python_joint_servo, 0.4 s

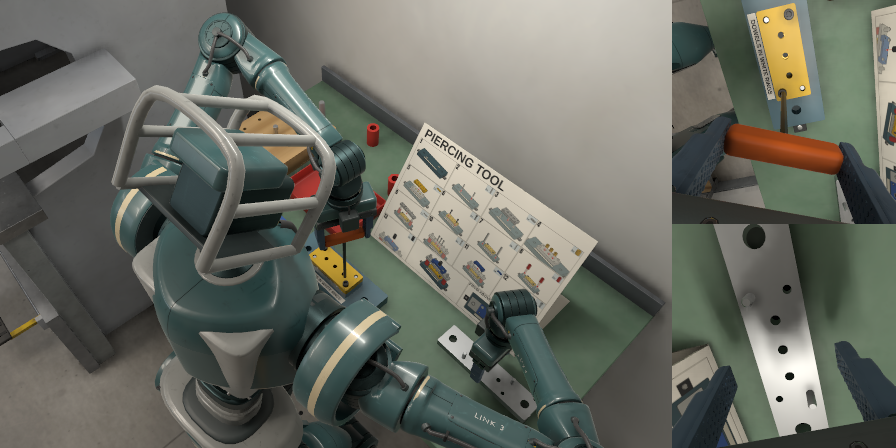R joints 98 81 -116 128 -100 76 -34, 323 -332 57, 0 -1 -100, -99 13 0, 76. L joints 123 14 -100 121 -63 74 -21, 276 -1 225, 1 1 -100, 85 -52 1, 79. Torso joints 419. Base. Camera -225 -448 1160, 44 41 -80, 66 -75 -2
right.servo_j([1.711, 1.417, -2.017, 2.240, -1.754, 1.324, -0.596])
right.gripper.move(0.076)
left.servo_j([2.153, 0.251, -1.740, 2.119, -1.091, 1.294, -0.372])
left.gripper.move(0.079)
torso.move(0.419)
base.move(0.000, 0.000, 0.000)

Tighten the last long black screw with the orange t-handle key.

left.servo_j([2.204, 0.321, -1.792, 2.145, -1.058, 1.275, -0.186])
left.gripper.move(0.070)
